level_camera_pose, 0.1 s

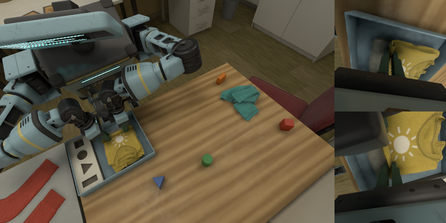R -305 654 316, 28 96 -4, 47 -18 -86, 8. L -233 657 359, 2 98 -19, 52 -18 -84, 8. Base. Camera 1456, -5 83 56, 100 6 0
R424664329528596496547482414008 L442664340502598481552482416008 B500500500

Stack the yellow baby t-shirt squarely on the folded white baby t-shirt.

R423663330528596498548484414008 L441664340501598483552485416007
